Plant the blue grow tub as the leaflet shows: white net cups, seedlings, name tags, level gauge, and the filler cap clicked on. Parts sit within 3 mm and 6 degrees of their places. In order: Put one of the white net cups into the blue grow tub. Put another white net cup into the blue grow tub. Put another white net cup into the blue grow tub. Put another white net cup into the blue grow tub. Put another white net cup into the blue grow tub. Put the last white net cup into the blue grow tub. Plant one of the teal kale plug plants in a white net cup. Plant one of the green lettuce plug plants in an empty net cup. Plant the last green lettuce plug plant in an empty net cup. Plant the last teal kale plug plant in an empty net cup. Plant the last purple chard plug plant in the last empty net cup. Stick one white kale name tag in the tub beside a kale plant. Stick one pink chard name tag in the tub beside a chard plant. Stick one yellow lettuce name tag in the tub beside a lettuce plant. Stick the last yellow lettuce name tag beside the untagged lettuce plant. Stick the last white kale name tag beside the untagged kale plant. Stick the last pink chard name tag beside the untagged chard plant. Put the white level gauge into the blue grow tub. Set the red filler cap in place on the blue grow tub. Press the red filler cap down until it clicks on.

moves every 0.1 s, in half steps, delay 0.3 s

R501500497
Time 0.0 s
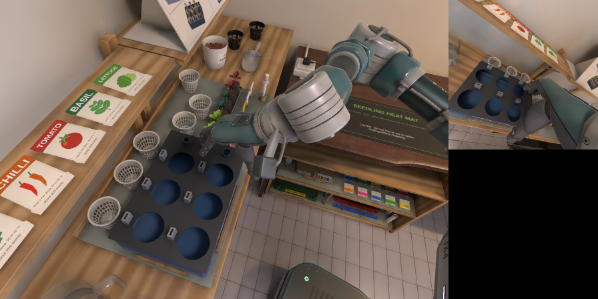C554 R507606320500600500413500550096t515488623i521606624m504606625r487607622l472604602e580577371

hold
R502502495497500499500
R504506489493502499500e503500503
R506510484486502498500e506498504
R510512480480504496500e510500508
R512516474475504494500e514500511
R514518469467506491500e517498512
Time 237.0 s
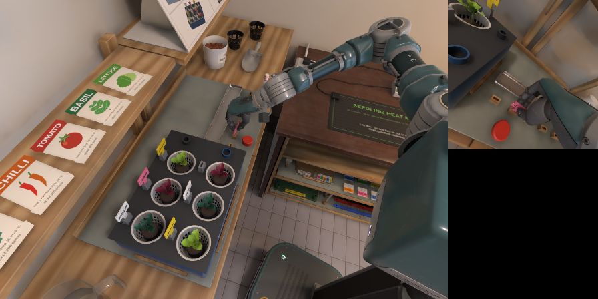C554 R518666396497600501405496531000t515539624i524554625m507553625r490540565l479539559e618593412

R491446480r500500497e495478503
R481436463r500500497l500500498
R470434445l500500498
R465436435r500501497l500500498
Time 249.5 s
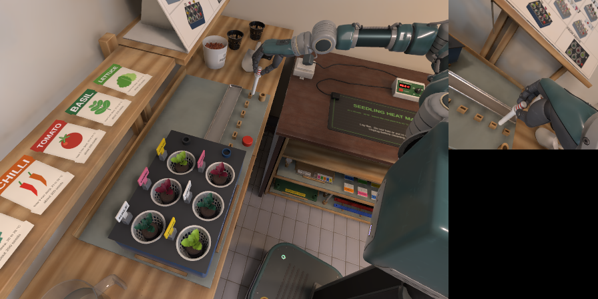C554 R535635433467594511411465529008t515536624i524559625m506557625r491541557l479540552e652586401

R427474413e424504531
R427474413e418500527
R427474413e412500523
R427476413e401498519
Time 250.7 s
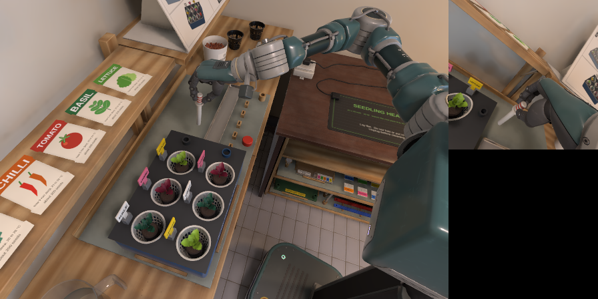C554 R487620380467594510411466529008t515536624i524559625m506558625r490543556l478542551e596587412

R496506491
hold
Rt500515495
hold
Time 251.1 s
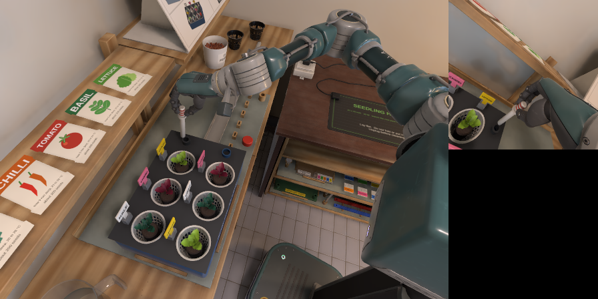C554 R478622370467594510411466529008t515536624i524559625m506558625r490543556l478542551e582588409

hold
hold
hold
R501500497
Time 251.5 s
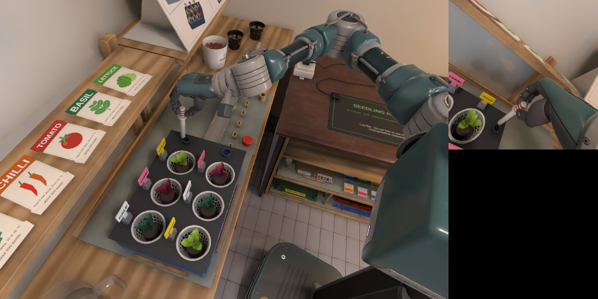C554 R478622370467594510411465529008t515536624i524559625m506558625r490543556l478542551e582588409

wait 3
R503500497501500497500
R503502497500500496500
R501502497499500494500
R501502497499500494500
R503502497499500494500
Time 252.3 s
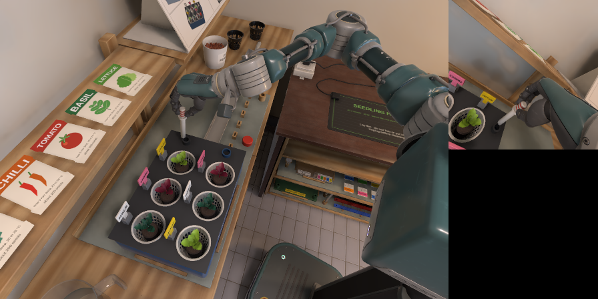C554 R479622370468594510411466529008t515536624i524559625m506558625r490543556l478542551e582588409

R502504495500500496500
R500506496501500497500
R501508497
R502510499
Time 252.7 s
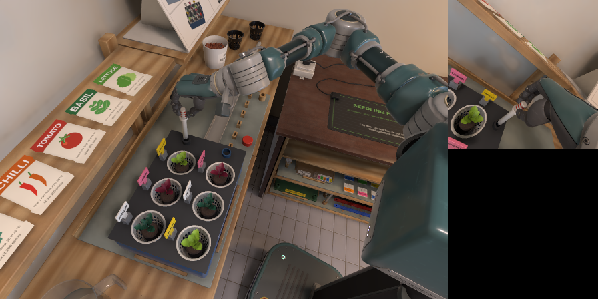C554 R479623370472596510409470530008t515536624i524559625m506558625r490543556l478542551e581587409

R501510497
hold
hold
R501498497
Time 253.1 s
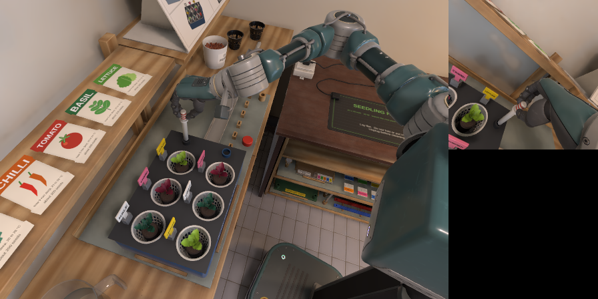C554 R479625370473596510409471529008t515536624i524559625m506558625r490543556l478542551e581588409

hold
R501502497
R501516497
R501534497
R501546497
R503552497e504522500
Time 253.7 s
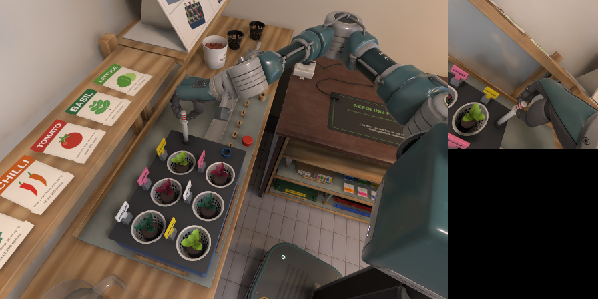C554 R479626370473596510409471529008t515536624i524559625m506558625r490543556l478542551e581589409

R503554497e501524497
R500552496e498524496
R500548496
R501538497t499515495m499493497
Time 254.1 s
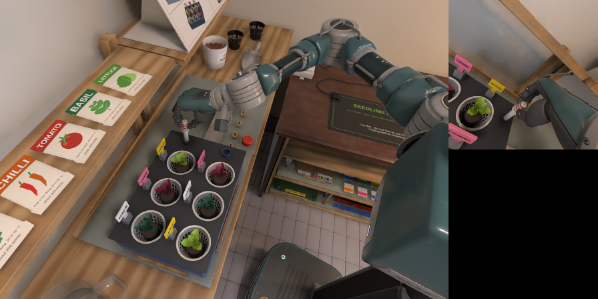C554 R479636370473596510409471530008t515536624i524559625m506558625r490543556l478542551e581593409

R502524499
R501512497
hold
hold
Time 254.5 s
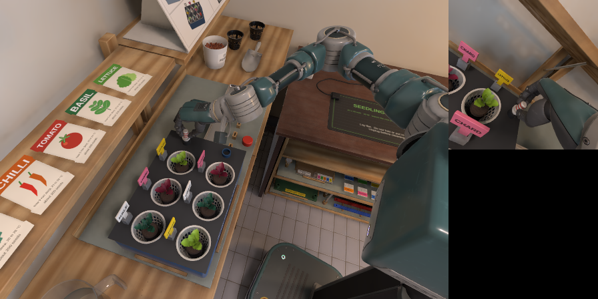C554 R479645369473596510409471529008t514536624i524559625m506558625r490543556l478542551e581598408

hold
Rt500508498i500496499m500497499
Rt501500500i500500501m500499500
Rt500499500i500501500m500501500
Rt500499500i499502500m500502500
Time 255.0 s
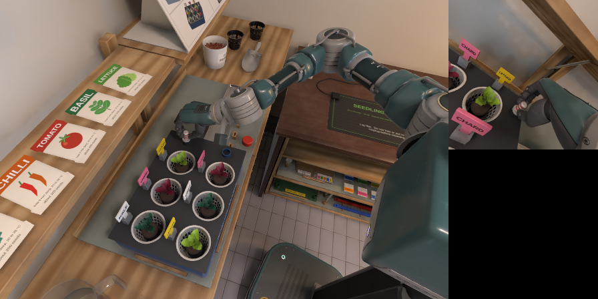C554 R479646369473596510409471530007t513536624i524559625m506558625r490543556l478542551e581599408

Rt500498499i500502499m500503499
Rt500498500i500503500m500503500
Rt500492500i500509500m500509500r500499504l500498503
Rt501489500i500510500m500511500l500499503
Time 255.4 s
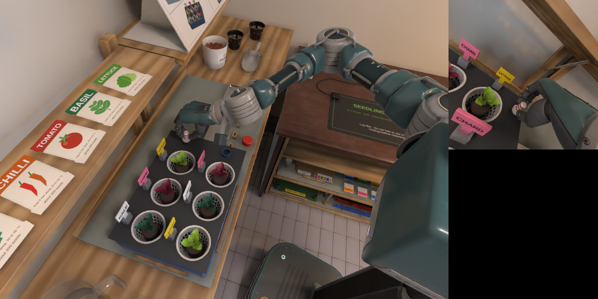C554 R479646369473596510409471530011t514534624i524560625m506559625r490543556l478542551e581599408

Rt501491500r500498507l501498506
Rm501504500l501500504
Rr500501503l500500503
Rr500500502l500500502
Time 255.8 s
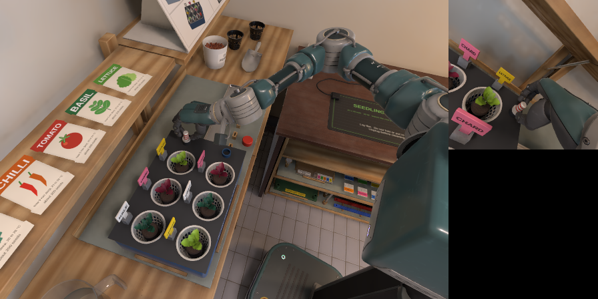C554 R479646369473596510409471530026t514527624i524569625m506568625r490542559l478541553e581599408

R501488497r500500502
R501468497r500499502
R501454497l500500501
R501452497
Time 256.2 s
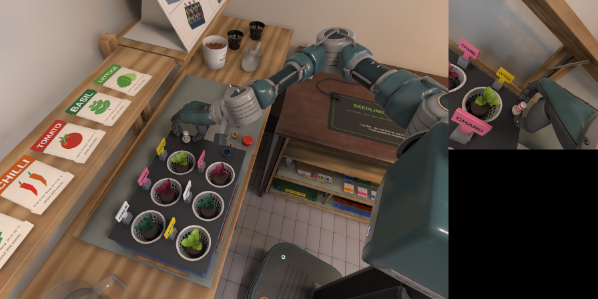C554 R479646369473596510409471530035t514522624i524572625m506572625r490541564l478540557e581599408

R501464497
R501482497l501499501
hold
hold
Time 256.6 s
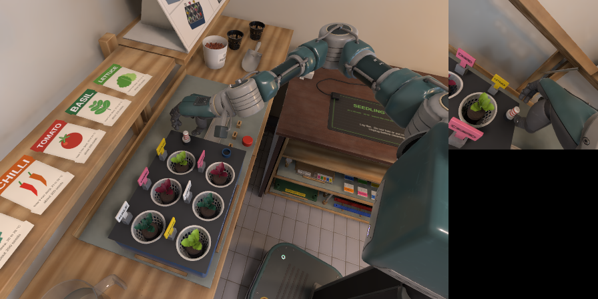C554 R479639370473596510409471530035t514522624i524572625m507572625r490541565l478540559e581595408

hold
Rt501499501i500502501
Rt500492501i498510502m499492496
Rt500480502i496519502m498476477
Rt500473500i493527499m499475462
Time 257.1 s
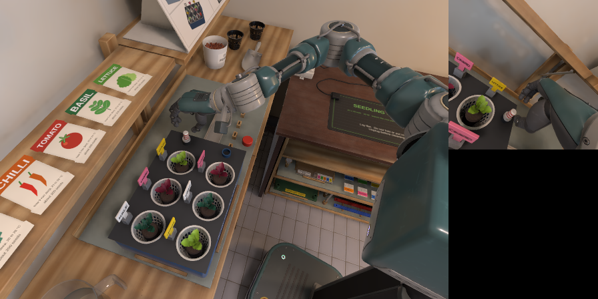C554 R479636370473596510409471530035t514522624i524572625m507572625r490540566l479539560e581594409

Rt501474497i495522497m502484462
Ri495513497m502495477
Rm500497490
Ri499502499m500499494
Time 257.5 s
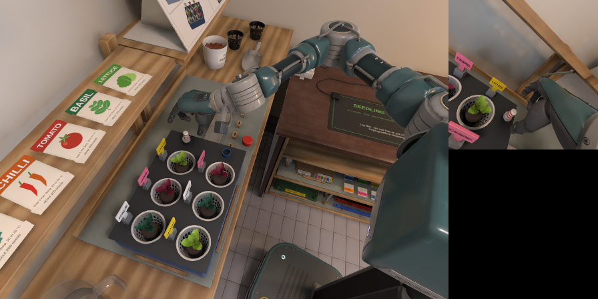C554 R479636370473596510409471529058t515499626i519597627m506546594r490540566l479539560e581594409

Rm500500495
Ri500501500
hold
hold
